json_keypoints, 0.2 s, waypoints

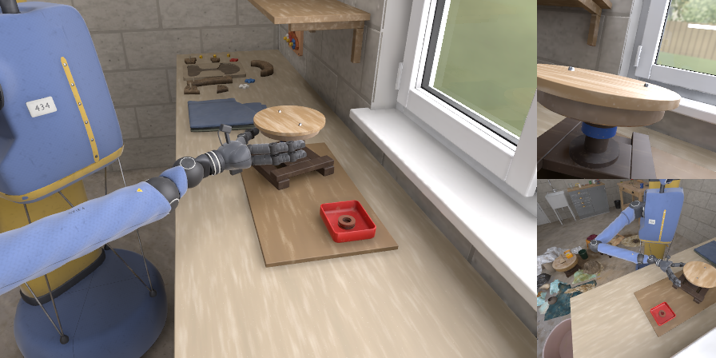R 689 256 893, 41 91 7, 90 -42 15, 152, tips 0 -109 166, 15 116 162, -15 107 168. Base. Camera 1194 -609 1362, -45 73 -51, 85 52 -1
{"arm": {"points": [639.2, 146.7, 884.8, 611.9, 291.8, 880.6, 766.2, 219.3, 905.6], "thumb": [0.0, -108.7, 165.6], "index": [15.2, 115.9, 162.3], "middle": [-15.2, 107.2, 167.6]}, "base": [0.0, 0.0, 0.000]}

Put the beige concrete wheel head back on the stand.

{"arm": {"points": [624.2, 110.7, 883.8, 596.3, 255.7, 879.7, 750.9, 183.8, 904.7], "thumb": [0.0, -119.2, 157.3], "index": [15.2, 119.2, 160.1], "middle": [-15.2, 118.9, 159.9]}, "base": [0.0, 0.1, 0.000]}
